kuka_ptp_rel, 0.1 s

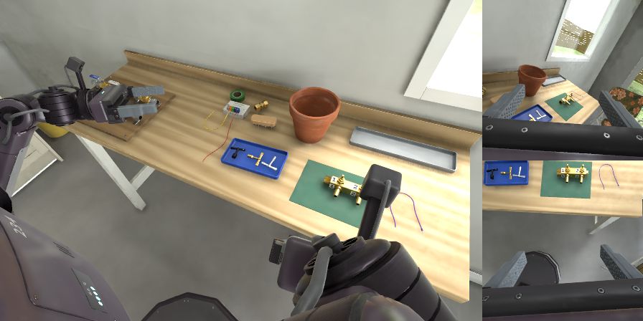R joints 16 110 22 144 -71 27 -45, 358 -239 308, 40 17 -90, 38 -93 -1, 110. L joints -22 31 47 141 -58 11 -100, 423 239 316, 76 -64 -7, -60 -74 29, 110. Torso joints 716. Base. Camera 222 -247 659, 42 47 -77, 67 -74 -9

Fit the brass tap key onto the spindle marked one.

R: PTP_REL {A1 0.56, A2 -0.29, A3 0.03, A4 0.33, A5 -0.38, A6 0.20, A7 0.15}
L: PTP_REL {A1 -0.24, A2 -0.25, A3 0.47, A4 0.28, A5 -0.13, A6 0.27, A7 0.06}
SET_base({forward 20.6, left -5.7, turn_left 0.00})
